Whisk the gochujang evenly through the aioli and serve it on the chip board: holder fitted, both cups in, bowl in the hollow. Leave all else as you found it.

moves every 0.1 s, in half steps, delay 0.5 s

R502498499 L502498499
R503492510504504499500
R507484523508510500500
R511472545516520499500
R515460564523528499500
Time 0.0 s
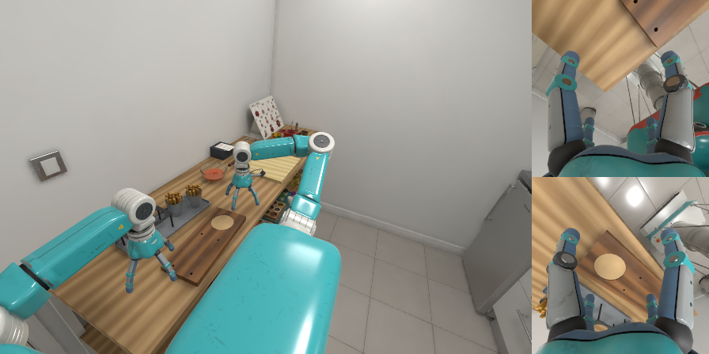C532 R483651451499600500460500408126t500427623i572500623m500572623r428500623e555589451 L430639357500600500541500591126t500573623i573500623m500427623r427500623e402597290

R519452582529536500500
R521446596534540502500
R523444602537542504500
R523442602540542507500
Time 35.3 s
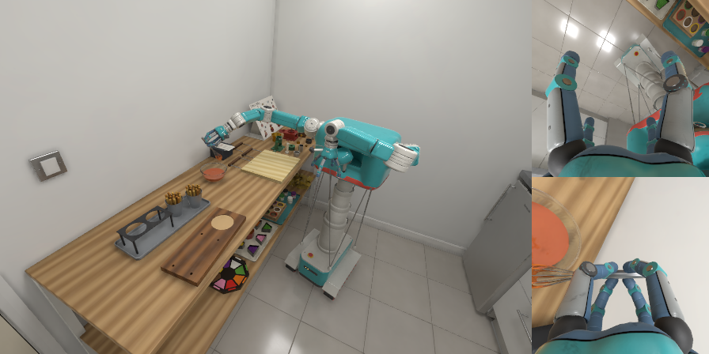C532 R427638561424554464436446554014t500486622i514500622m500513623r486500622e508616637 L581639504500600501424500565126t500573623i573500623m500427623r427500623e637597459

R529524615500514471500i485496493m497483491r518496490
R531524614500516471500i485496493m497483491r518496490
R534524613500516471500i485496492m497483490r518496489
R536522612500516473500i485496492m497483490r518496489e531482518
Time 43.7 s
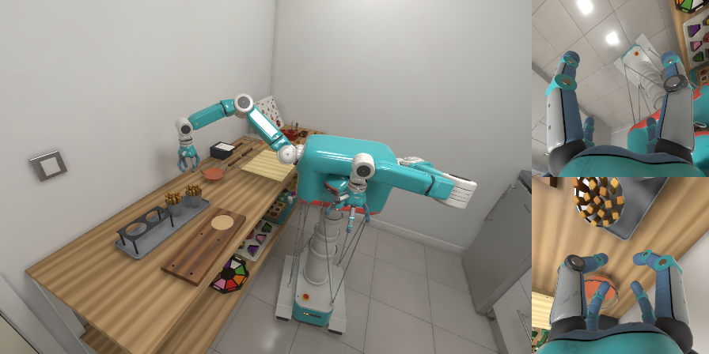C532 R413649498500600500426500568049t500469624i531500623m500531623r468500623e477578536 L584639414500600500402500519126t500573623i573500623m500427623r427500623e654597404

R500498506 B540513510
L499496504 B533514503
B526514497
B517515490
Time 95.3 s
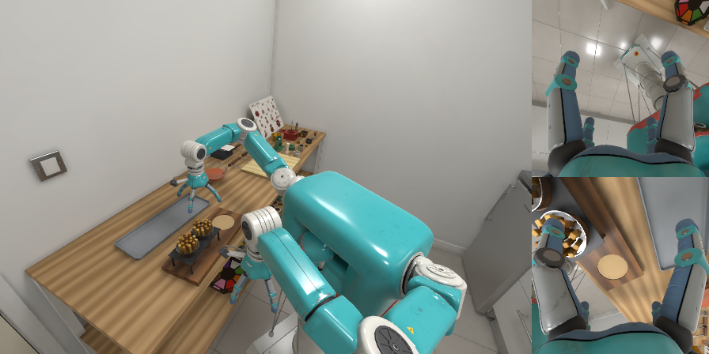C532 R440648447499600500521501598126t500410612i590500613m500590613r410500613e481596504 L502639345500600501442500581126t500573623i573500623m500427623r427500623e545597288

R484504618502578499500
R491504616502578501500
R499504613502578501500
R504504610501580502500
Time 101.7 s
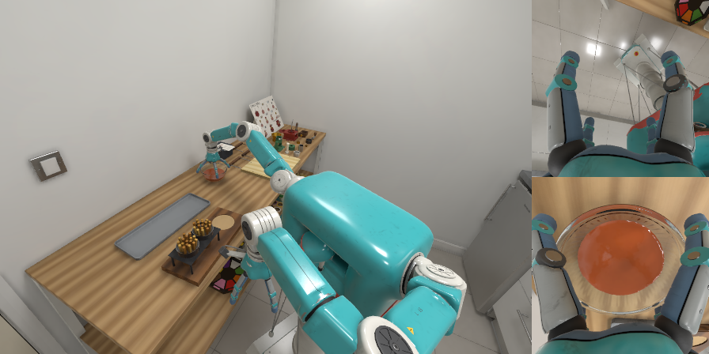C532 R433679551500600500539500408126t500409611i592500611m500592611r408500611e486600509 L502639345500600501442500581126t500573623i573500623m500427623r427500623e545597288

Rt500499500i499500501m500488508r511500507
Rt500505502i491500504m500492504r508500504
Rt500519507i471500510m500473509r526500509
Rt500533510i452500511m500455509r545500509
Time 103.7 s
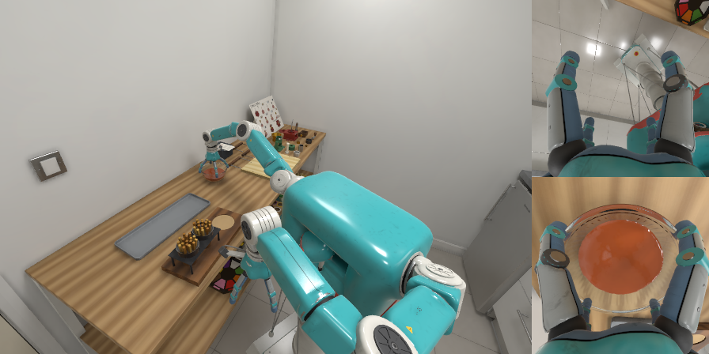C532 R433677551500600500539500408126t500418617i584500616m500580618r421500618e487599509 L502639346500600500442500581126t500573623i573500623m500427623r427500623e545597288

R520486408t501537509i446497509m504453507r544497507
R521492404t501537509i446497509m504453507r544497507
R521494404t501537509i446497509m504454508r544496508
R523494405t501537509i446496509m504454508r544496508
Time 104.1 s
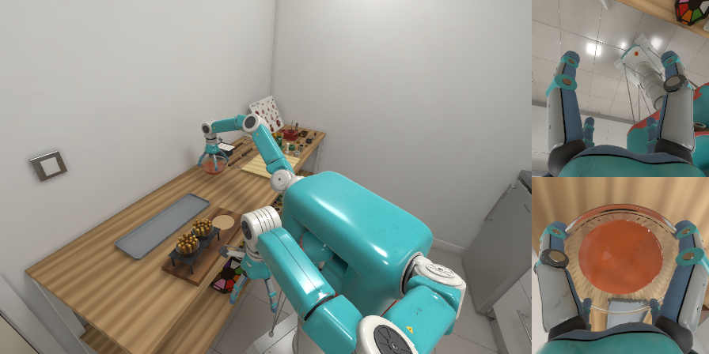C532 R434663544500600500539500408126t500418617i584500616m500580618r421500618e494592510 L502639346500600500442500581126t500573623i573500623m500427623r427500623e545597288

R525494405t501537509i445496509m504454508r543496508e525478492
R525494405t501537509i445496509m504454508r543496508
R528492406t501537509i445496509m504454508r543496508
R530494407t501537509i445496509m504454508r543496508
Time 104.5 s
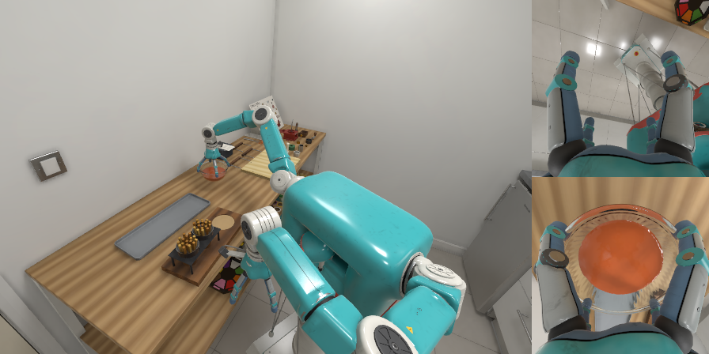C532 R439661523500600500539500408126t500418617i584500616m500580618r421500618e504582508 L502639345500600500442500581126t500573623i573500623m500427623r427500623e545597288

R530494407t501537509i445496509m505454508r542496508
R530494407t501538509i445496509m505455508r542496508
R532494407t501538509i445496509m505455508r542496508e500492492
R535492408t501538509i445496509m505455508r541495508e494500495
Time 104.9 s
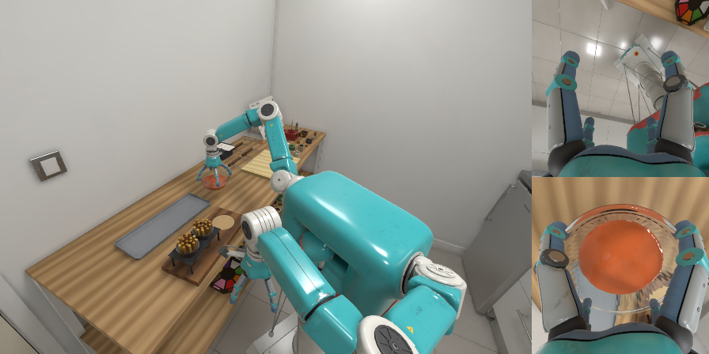C532 R444661505500600500539500408126t500418617i584500616m500580618r421500618e509577506 L502639345500600500442500581126t500573623i573500623m500427623r427500623e545597288

R535494408t501538509i445496509m505455508r541495508e488512508
R533500408t501538509i445496509m505455508r541495508e476518509
R529508416500502500500t501538509i444495509m505456508r541495508e465516502
R525516430t501538509i444495509m505456508r540495508e458518498
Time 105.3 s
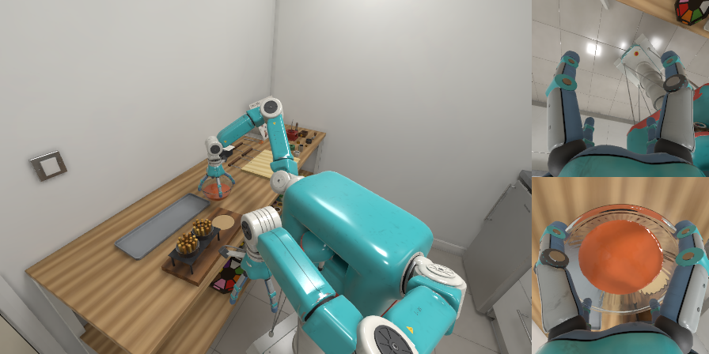C532 R451661482500600500539500408126t500418617i584500616m500580618r421500618e511573503 L502639345500600500442500581126t500573623i573500623m500427623r427500623e545597288

R520520448t501538509i444495508m505456508r540495508
R513518469498500501500t501538509i444495508m506456508r540495508
R508510485t502539509i444495508m506456508r540495508
Rt502539509i444495508m506456508r539495508
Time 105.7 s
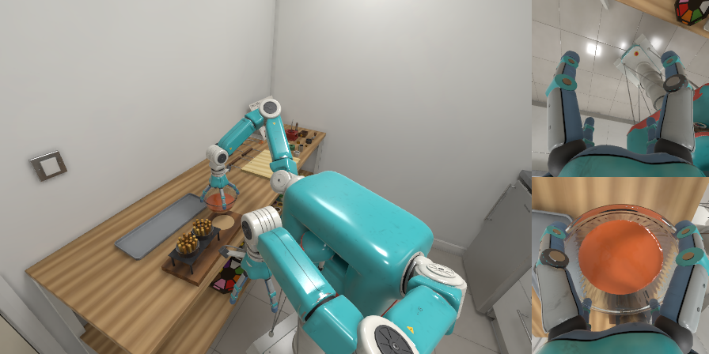C532 R459662462500600500539500408126t500418617i584500616m500580617r421500618e508574503 L502639345500600500442500581126t500573623i573500623m500427623r427500623e545597288

R502494499t502539509i444495508m506456508r539495508
Rt502539509i444495508m506457508r539495508
Rt502539509i444495508m506457508r539495508
Rt502539509i444495508m506457508r538494508
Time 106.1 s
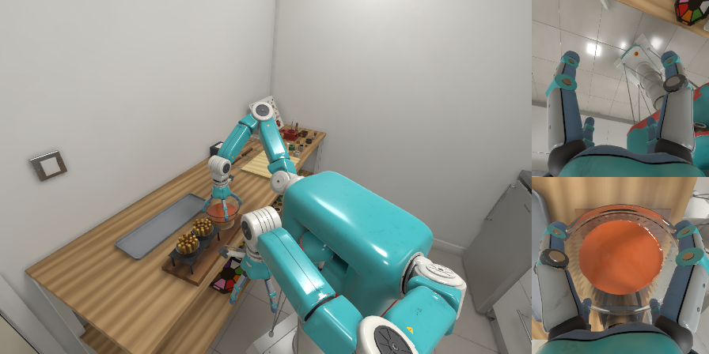C532 R462667452500600500539500408126t500418617i583500616m500580617r421500618e500578503 L502639345500600501442500581126t500573623i573500623m500427623r427500623e545597288

Rt502539509i444495508m506457508r538494508
Rt502539509i444495508m506457508r538494508
Rt502539509i444494508m506457508r538494508
R502498499t502539509i444494508m506457508r537494508
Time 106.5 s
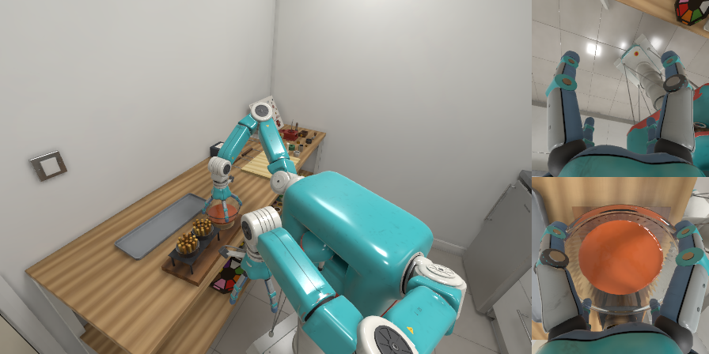C532 R462667452500600500539500408126t500418617i583500616m500580617r421500618e499578503 L502639345500600501442500581126t500573623i573500623m500427623r427500623e545597288

R503508497t502539509i444494508m506458508r537494508
R503516497t502540509i444494508m507458508r537494508
R503518497501500502500t502540509i444494508m507458508r537494508
R502516499t502540509i444494508m507458508r537494508
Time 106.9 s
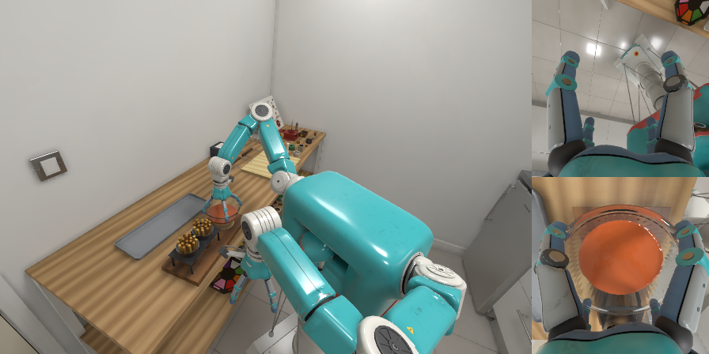C532 R462667452500600500539500408126t500418617i583500616m500580617r421500618e499578503 L502639345500600501442500581126t500573623i573500623m500427623r427500623e545597288

R502512499t502540509i444494508m507458508r536494508
R502506499t502540509i443494508m507458508r536494508
Rt502540509i443494508m507458508r536494508
Rt502540509i443494508m507459508r536493508
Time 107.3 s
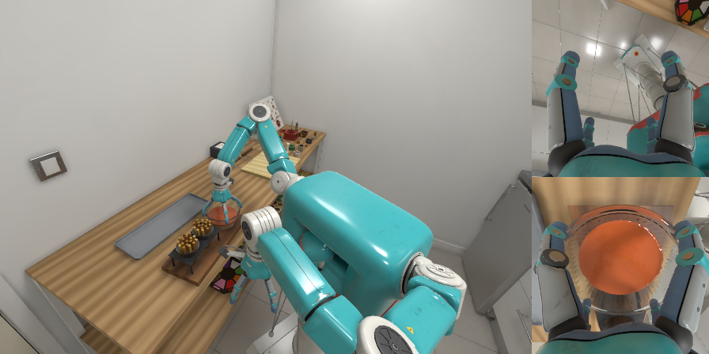C532 R463670451500600500539500408126t500418617i583500616m500580617r421500618e497579503 L502639345500600501442500581126t500573623i573500623m500427623r427500623e545597288

Rt502540509i443494508m507459508r535493508
Rt502540509i443494508m507459508r535493508
R502504501t501520508i472497510m503480508r517497507
Rt500499500i500500501m500500501r500500501
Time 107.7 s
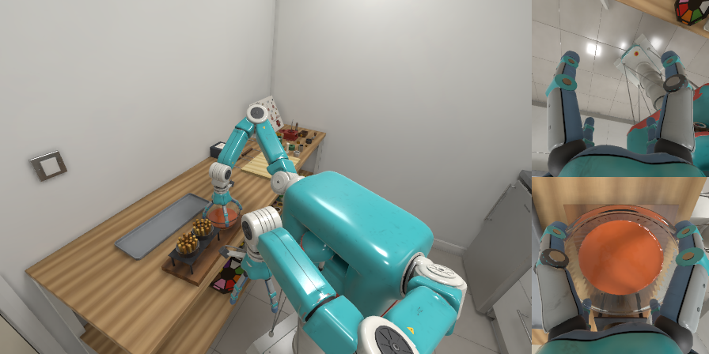C532 R463673451500600500539501408126t500418617i583500616m500580617r421500618e495581503 L502639345500600501442499581126t500573623i573500623m500427623r427500623e545597288

R502488499t500499499i501500499m500501499r499500499
R502466501t500498498i502500498m500502498r498500498
R502432501t500498498i503500498m500503498r497500498
R502404499t500490492i509500494m500510494r490500494
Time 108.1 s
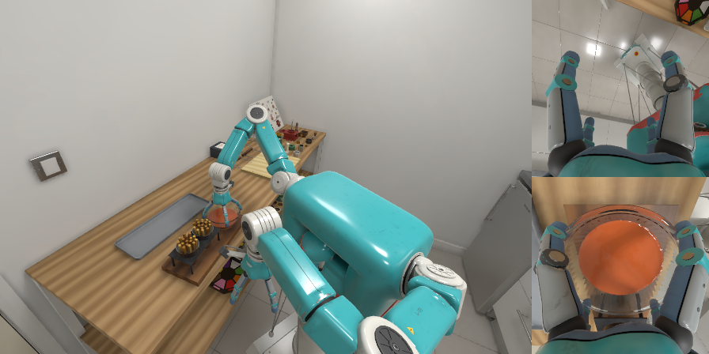C532 R463673451500600501539501408126t500418617i583500616m500580617r420500618e494581503 L502639345500600501442500581126t500573623i573500623m500427623r427500623e545597288

R507398515t500492494i507500496m500509495r491500495e569476506
R517410543t500495496i503500498m500505497e584492522
R522434560499500498500m500502499e582510529
R522464560e564520526
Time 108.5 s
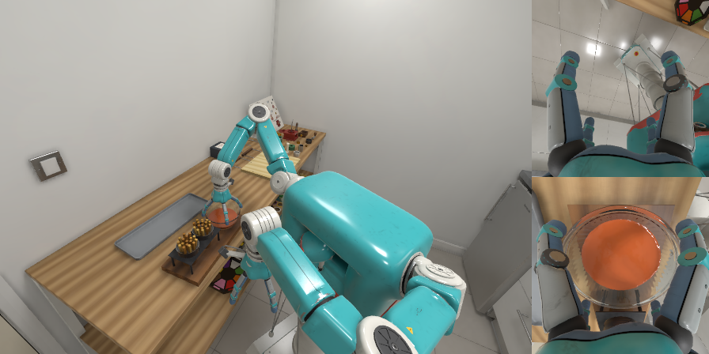C532 R463668451500600500539500408126t500416615i585500614m500582616r418500616e497580503 L502639345500600501442500581126t500573623i573500623m500427623r427500623e545597288

R519482555t500501501m500501499e550532529
R516484552e538558541
R515486548e523580547
R514488540499500498500r499500499e508590546
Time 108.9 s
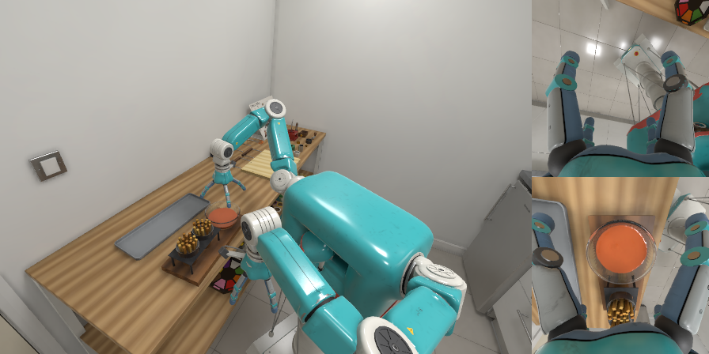C532 R465649457499600500538501408126t500408609i592500611m500590611r409500611e512575505 L502639345500600501442500581126t500573623i573500623m500427623r427500623e545597288

R511492530m500502499e496588537
R505494515e493552519
R501496504
hold
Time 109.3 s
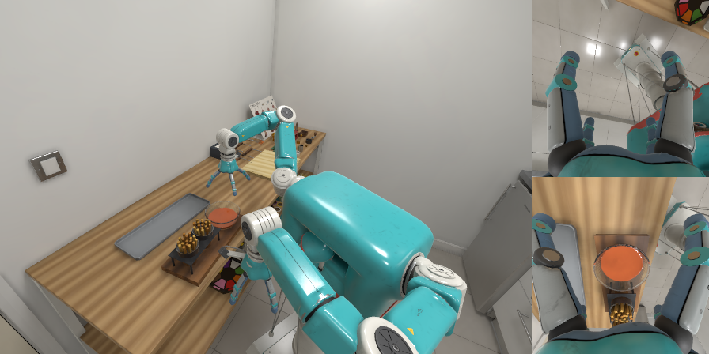C532 R468644469500600500539500408126t500408610i591500611m500590612r409500611e524583512 L502639345500600501442499581126t500573623i573500623m500427623r427500623e545597288

hold
hold
hold
hold
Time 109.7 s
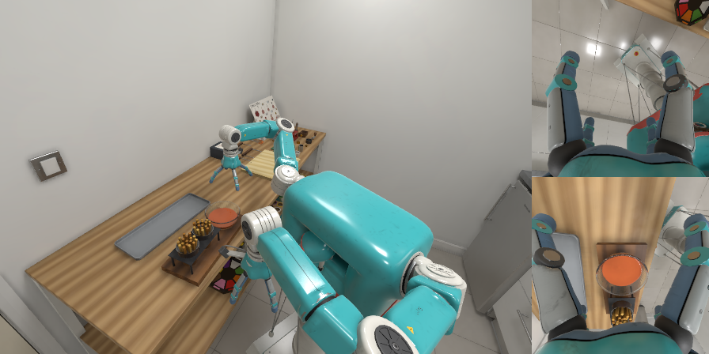C532 R470643474500600500539499408126t500409610i591500611m500592611r409500611e525599520 L502639345500600501442500581126t500573623i573500623m500427623r427500623e545597288

hold
hold
hold
hold
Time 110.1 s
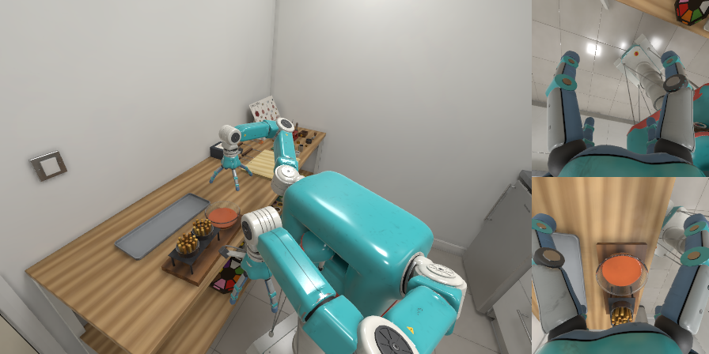C532 R470643474500600500539500408126t500409610i591500611m500592611r409500611e525599520 L502639345500600501442500581126t500573623i573500623m500427623r427500623e545597288

hold
hold
hold
hold
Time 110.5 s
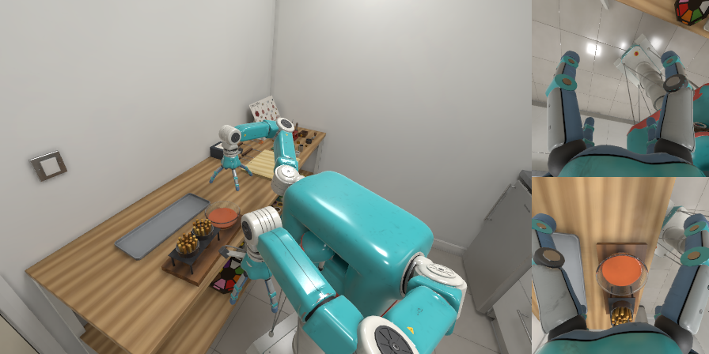C532 R470643474500600500539500408126t500409610i591500611m500592611r409500611e525599520 L502639345500600501442500581126t500573623i573500623m500427623r427500623e545597288

hold
hold
hold
hold
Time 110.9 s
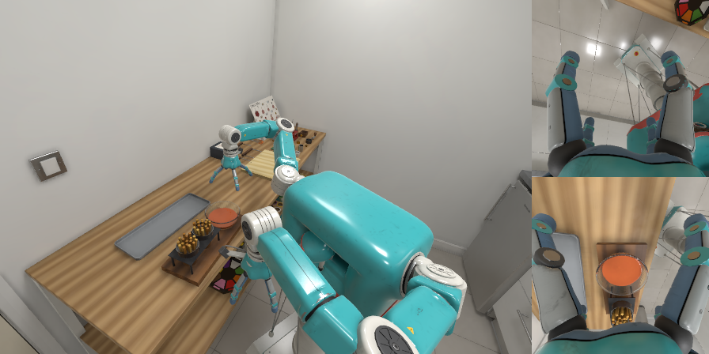C532 R470643474500600500539500408126t500409610i591500611m500592611r409500611e525599520 L502639345500600501442500581126t500573623i573500623m500427623r427500623e545597288

hold
hold
hold
hold
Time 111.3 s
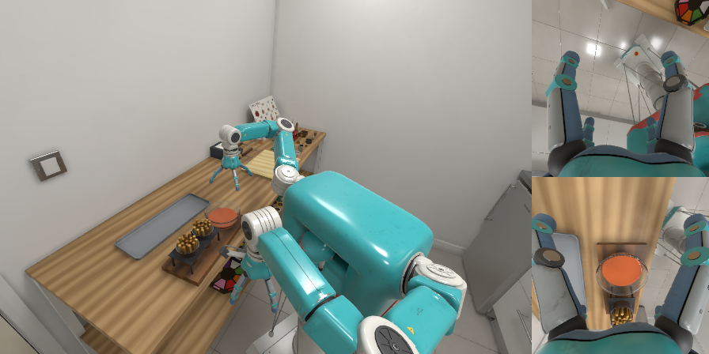C532 R470643474500600500539500408126t500409610i591500611m500592611r409500611e525599520 L502639345500600501442500581126t500573623i573500623m500427623r427500623e545597288

done
